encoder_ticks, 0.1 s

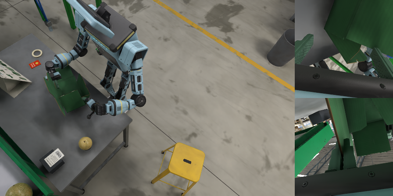R joints 30 8 2 86 87 -72 110, 526 -125 108, 38 92 -12, -91 39 12, 2. L joints 44 39 -21 102 90 -85 35, 463 191 160, 3 -76 -65, 4 -65 76, 109. Torso joints 480. Base. Camera 772 908 1647, -40 -25 -88, -67 74 9
2388,2139,2070,3029,3037,1231,3296,2,2548,2492,1814,3206,3074,1081,2448,109,480,0,0,2048

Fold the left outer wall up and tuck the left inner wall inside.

2390,2142,2066,3034,3027,1231,3302,0,2552,2449,1777,3267,3015,1118,2527,109,479,0,0,2048
